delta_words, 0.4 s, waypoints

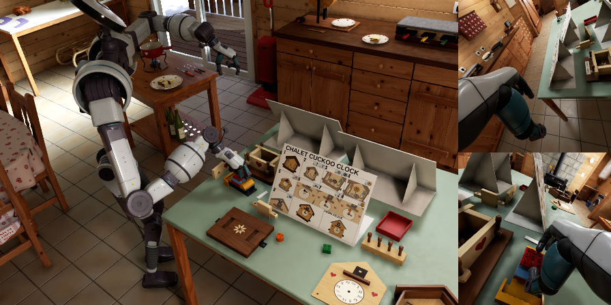R -56 1228 1540, 17 98 9, 67 -5 -74, 25, tips 24 27 133, 25 89 135, 9 56 79. L -87 944 2100, 0 100 -1, -99 0 15, 46, tips 21 -12 153, 21 -104 154, 8 -54 93. Base. Camera 1295, -5 58 82, 100 9 0

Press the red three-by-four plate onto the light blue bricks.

R down 2 tipaway 0 open 8t499493505i499507503m500500501 L right 0t500500500i500500500m500500500
